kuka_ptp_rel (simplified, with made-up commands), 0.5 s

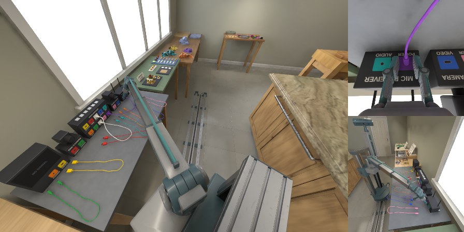R joints 22 87 260 260 23 -68 -54, 1059 -316 53, 44 22 -87, -44 90 0, 31. Torso joints 655. Base. Camera 7 109 805, 45 -52 -73, -76 -65 0

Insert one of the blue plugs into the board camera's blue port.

PTP_REL {A1 1.00, A2 1.22, A3 -9.9, A4 -9.9, A5 0.36, A6 -0.93, A7 0.37}
